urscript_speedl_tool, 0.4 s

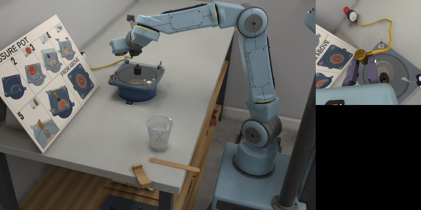R -106 585 1239, -46 70 55, 82 9 56, 21. Camera 732, 2 55 84, 100 -3 0

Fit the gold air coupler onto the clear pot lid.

speedl(in_tool([-0.040, 0.036, -0.052, 0.63, 0.37, -0.57]), a=5)
rq_move(255)
